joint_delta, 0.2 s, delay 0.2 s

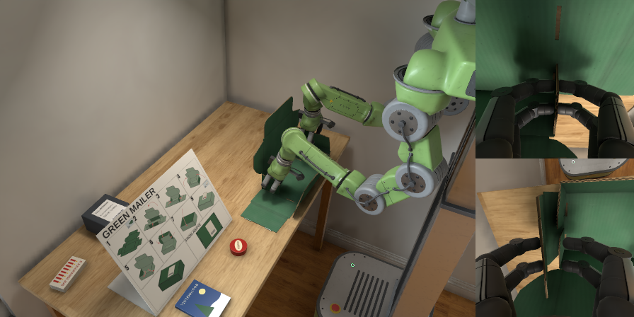R joints -23 -29 77 64 102 152 46, 425 -117 124, 4 -24 -97, 5 97 -24, 26, tips 19 -24 131, 18 18 130, -18 18 130, -18 -24 130. L joints -13 -23 45 83 142 108 67, 480 117 33, 29 -1 -96, 3 100 0, 0, tips 18 9 129, 18 -6 128, -18 -7 128, -18 9 128. Torso joints 715. Base. Camera 46 1112 1042, 39 -67 -63, -87 -49 -1

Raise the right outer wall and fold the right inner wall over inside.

R502508498493500499498498t500505499i500499499m500498500r500502499 L503510493486503498502500t500489492i500519487m500518487r500479487 B499501499
